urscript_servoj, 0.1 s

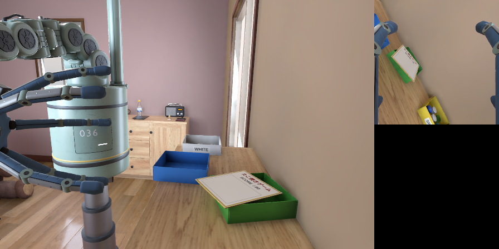R joints 49 34 -7 3 73 36 -32, 598 -8 179, 17 98 -7, 98 -17 7, 182, tips 0 -100 192, 95 -31 192, 59 81 192, -59 81 192, -95 -31 192. Torso joints 390. Camera 957 -36 260, -88 43 -20, 44 90 2
servoj([0.8500, 0.5885, -0.1264, 0.0605, 1.2744, 0.6355, -0.5535])
rq_move(0)
set_thumb([0.000, -0.100, 0.192])
set_index([0.095, -0.031, 0.192])
set_middle([0.059, 0.081, 0.192])
set_ring([-0.059, 0.081, 0.192])
set_little([-0.095, -0.031, 0.192])
set_torso([0.390])

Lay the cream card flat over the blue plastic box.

servoj([0.8553, 0.5763, -0.1308, 0.0713, 1.2809, 0.6339, -0.5612])
set_torso([0.368])
